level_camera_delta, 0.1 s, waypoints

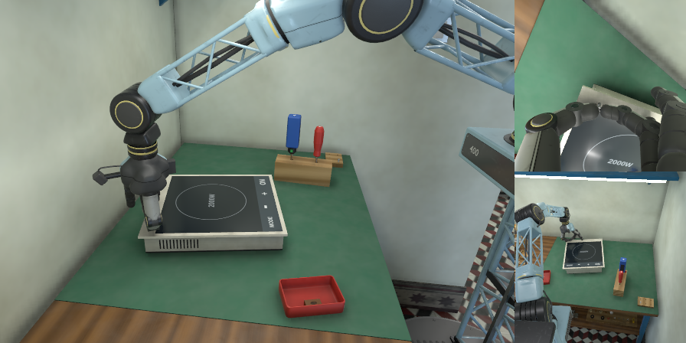R -231 470 703, -3 100 8, -42 -9 90, 1, tips 0 -14 159, 30 95 176, 0 10 160, -30 95 176. Base. Camera 557, 2 43 90, 100 -4 0

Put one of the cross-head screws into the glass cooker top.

R499504503500499500499t500505497i500500500m500494496r500500500 B500500500
